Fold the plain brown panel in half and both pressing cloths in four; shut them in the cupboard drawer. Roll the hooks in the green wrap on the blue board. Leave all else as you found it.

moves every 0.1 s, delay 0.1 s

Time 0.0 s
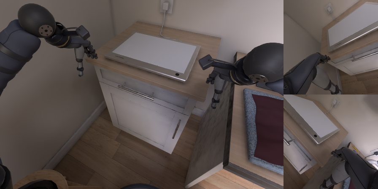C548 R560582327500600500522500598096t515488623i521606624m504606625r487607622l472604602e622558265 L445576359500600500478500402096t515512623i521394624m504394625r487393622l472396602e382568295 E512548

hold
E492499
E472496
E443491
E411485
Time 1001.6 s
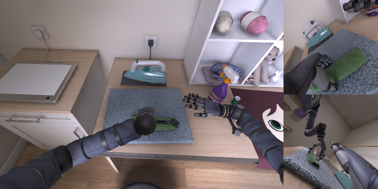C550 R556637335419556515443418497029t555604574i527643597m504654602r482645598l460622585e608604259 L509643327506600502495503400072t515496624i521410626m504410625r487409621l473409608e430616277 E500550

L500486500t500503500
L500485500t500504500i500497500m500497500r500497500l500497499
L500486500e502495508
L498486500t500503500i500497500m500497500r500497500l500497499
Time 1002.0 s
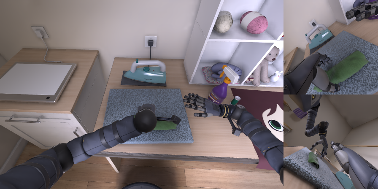C550 R556637335419556515443418497029t555604574i527643597m504654602r482645598l460622585e608604260 L509638327506600502495503400078t515500624i521407626m504407625r487406622l472406607e430616278 E500550

L488488498501504500500
L478489496501508500500t500503500i500497500m501496500r500497500l500497499
L472490496501509500500
L472489496501509500500t500503500i500497500m500497500r500497500l500497499
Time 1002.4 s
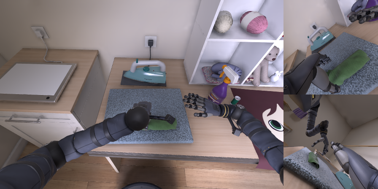C550 R556637335418556515443418497029t555604574i527643597m504654602r482645598l460622585e608604259 L503633326506600503487504401085t515503624i521403626m504403625r487403622l472403606e425614279 E500550

L473490495501509500500m500498500
L473490495501509499500t500503500i500497500m500497500r500496500l500498499
L472490496501510499500e462485492
L472490496501510500500t500503500i500497500m500497500r500497500l500496498e462483492
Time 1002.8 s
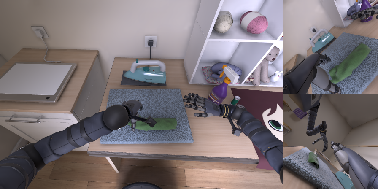C550 R556637335418556515443418497029t555604574i527643597m504654602r482645598l460622585e608604259 L491628324507600504474506404092t515507624i521400626m504400625r487399622l472401605e410610276 E500550

L472490496501509500500r500498500e464482490
L473490496501509500500t501502499i500497499m500497500r500497500l500497499
L473490495501509500500
L474490495501509499500
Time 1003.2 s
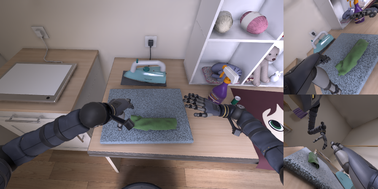C550 R556637335419556515443418497029t555604574i527643597m504654602r482645598l460622585e608604259 L479624322508600505461508408096t515509624i521397625m504397625r487396622l472398604e394602272 E500550

L483494497t500501500
L494498499
hold
L501500501
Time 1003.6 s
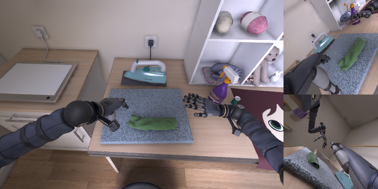C550 R556637335419556515443418497029t555604574i527643597m504654602r482645598l460622585e609604260 L474622321509599505455509411096t515511623i521396624m504396625r487395622l472398604e385597268 E500550

hold
Re494508497
Re488513496
Re485515496
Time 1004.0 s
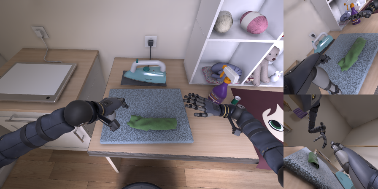C550 R556637335419556515443418497029t555604574i527643597m504654602r482645598l460622585e608605259 L474622321509599505455509411096t515510624i521396624m504396625r487395622l472398604e385597268 E500550

Re484513497
Re484513498
Re485512497
R499497496497505497500e495509485
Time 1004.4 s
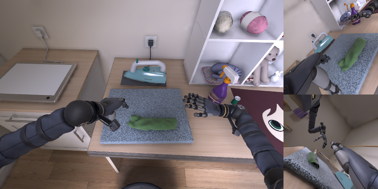C550 R556637335418556515443418497029t555604574i527643597m504654602r482645598l460622585e601611258 L474622321509599505455509411096t515510624i521396624m504396625r487395622l472398604e385597268 E500550

R500493493494510493500e506505470
R500491490492512492500e514500464
R500490490492513492500
R500491491492513492500
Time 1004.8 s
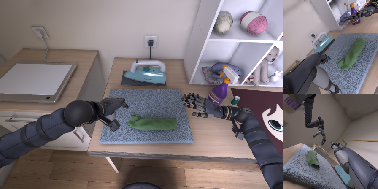C550 R556635332427565520436424512029t555604574i527643597m504654602r482645598l460622585e602613248 L474622321509599505455509411096t515510624i521396624m504396625r487395622l472398604e385597268 E500550

R500492491493513493500
R500492491493512493500
R499491491492512492500
R499491491492513492500
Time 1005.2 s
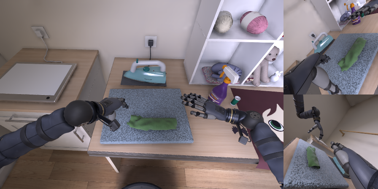C550 R557631329439576525432435533029t555604574i527643597m504654602r482645598l460622585e609609235 L474622321509599505455509411096t515510624i521396624m504396625r487395622l472398604e385597268 E500550

R499492491492513492500
R500492492492512492500
R500491492492512492500e524469491
R499492492492513492500e525465495
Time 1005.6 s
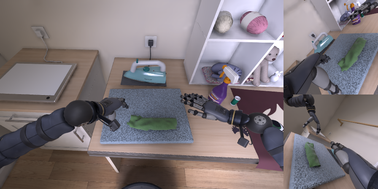C550 R557628325454585525433449553029t555604574i527643597m504654602r482645598l460622585e618600227 L474622321509599505455509411096t515510624i521396624m504396625r487395622l472398604e385597268 E500550

R499492491492513493500e524463499
R498492491492512493500
R498491492492512492500
R499492492492513492500
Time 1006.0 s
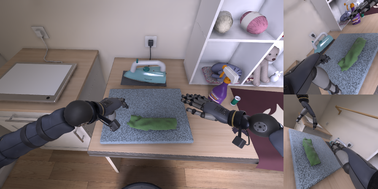C550 R557625321469593522439463570029t555604574i527643597m504654602r482645598l460622585e628585227 L474622321509599505455509411096t515510624i521396624m504396625r487395622l472398604e385597268 E500550

R500492492492513492500
R500492493492513492500
R500492494493513492500
R500495496495508495500
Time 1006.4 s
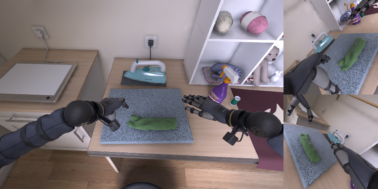C550 R557622318484598515451479584029t555604574i527643597m504654602r482645598l460622585e627586228 L474622321509599505455509411096t515510624i521396624m504396625r487395622l472398604e385597268 E500550

R500498499498503498500
hold
hold
hold
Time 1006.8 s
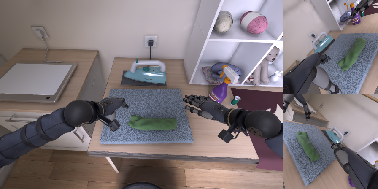C550 R558621317488598513454483587029t556604574i527643597m504654602r482645598l460622585e626588229 L474622321509599505455509411096t515510624i521396624m504396625r487395622l472398604e385597268 E500550

Rt509494503i499496504m500498502
Rt522471518i497488512m500490509r501495505l501499501
Rt516441537i495473522m500477517r502489511l503496505
Rt484418545i495472520m499468517r504477518l507490511
Rt442416533m499469513r504475516l510483515
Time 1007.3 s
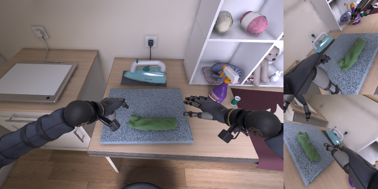C550 R558621317488598513454483587044t576577592i524631610m504642612r483640603l461621587e626588229 L474622321509599505455509411096t515510624i521396624m504396625r487395622l472398604e385597268 E500550

Rt445440513i499487506m500480507r503481510l508489510
Rt469469499i500493503m500487503r501486506l504495504
Rt489487497r500491503l502498502
Rt494495498r500494502l501497502
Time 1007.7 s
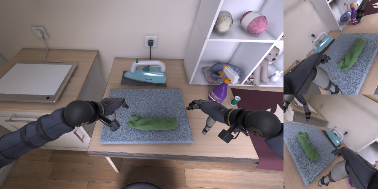C550 R558621317488598513454483587096t521493625i521608623m504610625r487613620l471607600e626588229 L474622321509599505455509411096t515510624i521396624m504396625r487395622l472398604e385597268 E500550

hold
hold
hold
hold
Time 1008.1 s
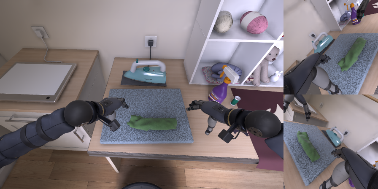C550 R558621317488598513454483587096t516488623i521606624m504607625r487607622l472604602e626588229 L474622321509599505455509411096t515510624i521396624m504396625r487395622l472398604e385597268 E500550

hold
hold
hold
hold
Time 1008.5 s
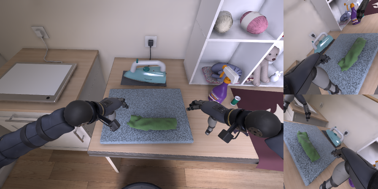C550 R558621317488598513454483587096t515488623i521606624m504607625r487607622l472604602e626588229 L474622321509599505455509411096t515510624i521396624m504396625r487395622l472398604e385597268 E500550

hold
hold
hold
hold
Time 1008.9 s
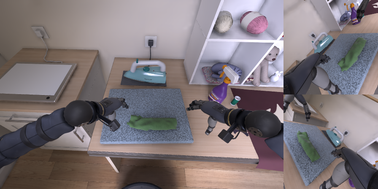C550 R558621317488598513454483587096t515488623i521606624m504607625r487607622l472604602e626588229 L474622321509599505455509411096t515510624i521396624m504396625r487395622l472398604e385597268 E500550

done
